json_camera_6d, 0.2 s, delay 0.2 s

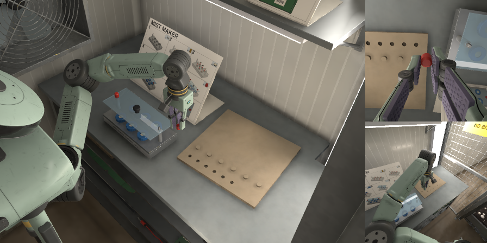R -13 6 1241, 1 70 71, -79 -43 44, 16. Camera 1074, 0 -70 -71
{"arm": {"position": [-0.013, 0.006, 1.241], "rotation": [-0.618, 0.567, -0.545, -0.786, -0.433, 0.441], "gripper": 0.016}}

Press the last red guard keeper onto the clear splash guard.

{"arm": {"position": [-0.082, -0.010, 1.295], "rotation": [-0.618, 0.563, -0.549, -0.786, -0.437, 0.437], "gripper": 0.008}}
